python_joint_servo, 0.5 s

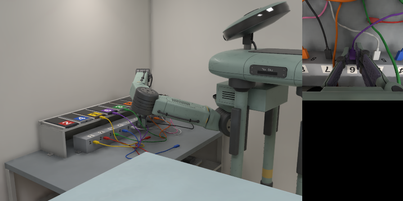R joints -56 106 80 104 -107 -95 -56, 708 19 59, 2 0 -100, -12 99 0, 15. Torso joints 588. Base. Camera -457 1178 570, 67 -70 -23, -73 -69 -2
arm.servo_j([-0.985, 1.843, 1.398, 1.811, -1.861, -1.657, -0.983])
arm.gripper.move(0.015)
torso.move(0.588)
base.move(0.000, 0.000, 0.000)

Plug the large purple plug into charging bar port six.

arm.servo_j([-0.988, 1.843, 1.396, 1.816, -1.862, -1.657, -0.986])
arm.gripper.move(0.025)
